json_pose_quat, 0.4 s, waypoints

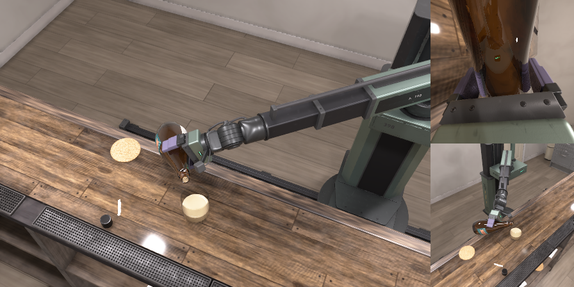R 613 -636 1072, 46 -79 -41, 9 -42 90, 86. Camera 1246 -190 2129, -55 -27 -79, -42 91 -1
{"arm": {"position": [0.613, -0.636, 1.072], "rotation": [0.513, 0.824, 0.163, 0.178], "gripper": 0.086}}

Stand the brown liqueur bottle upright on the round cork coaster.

{"arm": {"position": [0.677, -0.783, 1.082], "rotation": [0.473, 0.824, 0.013, 0.311], "gripper": 0.077}}
